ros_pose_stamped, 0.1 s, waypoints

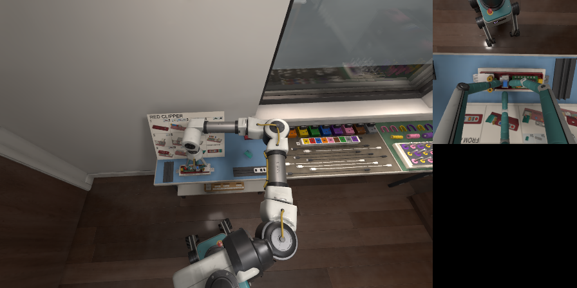R 509 -79 58, -1 1 -100, 75 66 0, 23, tips 0 -18 199, 15 9 199, -15 9 199. Base. Head -22 60. Camera 103 -32 1009, 46 -19 -87, -38 -92 0
pose: {position: {x: 0.5088, y: -0.0787, z: 0.0583}, orientation: {x: -0.412, y: -0.911, z: -0.002, w: 0.009}}
gripper: {position: 0.0228}
thumb: {thumb_x: 0.0000, thumb_y: -0.0180, thumb_z: 0.1995}
index: {index_x: 0.0154, index_y: 0.0091, index_z: 0.1994}
middle: {middle_x: -0.0151, middle_y: 0.0088, middle_z: 0.1989}
base: {forward: 0.0000, left: 0.0000, turn_left: 0.000}
head: {pan: -0.392, tilt: 1.049}

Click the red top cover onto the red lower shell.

pose: {position: {x: 0.5093, y: -0.0784, z: 0.0742}, orientation: {x: -0.410, y: -0.912, z: -0.003, w: 0.009}}
gripper: {position: 0.0230}
thumb: {thumb_x: 0.0000, thumb_y: -0.0181, thumb_z: 0.1995}
index: {index_x: 0.0151, index_y: 0.0095, index_z: 0.1994}
middle: {middle_x: -0.0152, middle_y: 0.0090, middle_z: 0.1989}
base: {forward: -0.0002, left: 0.0000, turn_left: 0.000}
head: {pan: -0.384, tilt: 1.050}
